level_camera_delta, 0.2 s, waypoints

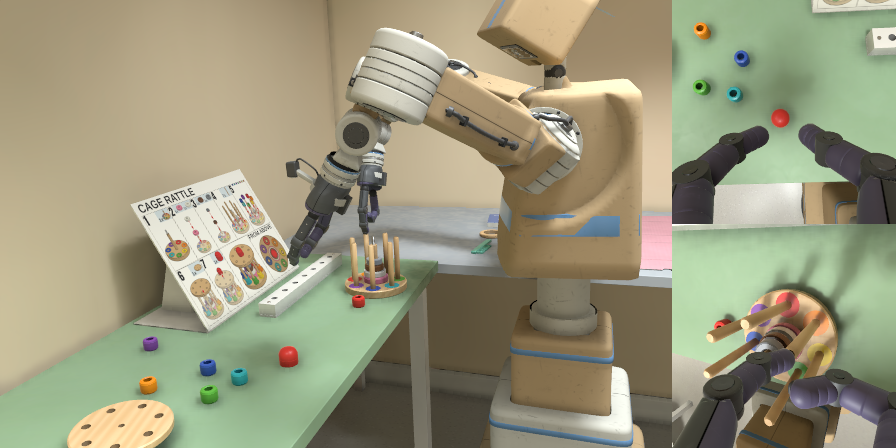R 45 362 1392, -15 93 -34, 36 37 86, 0, tips 0 0 146, 0 11 108. L -80 293 981, -46 86 19, 39 0 92, 22, tips 0 19 146, 0 -19 147. Base. Camera 495, -2 24 97, 100 7 0

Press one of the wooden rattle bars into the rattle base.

R500501501501500499500t500499500i500500500 L499500501500500500501t500500500i500499500 B500499500
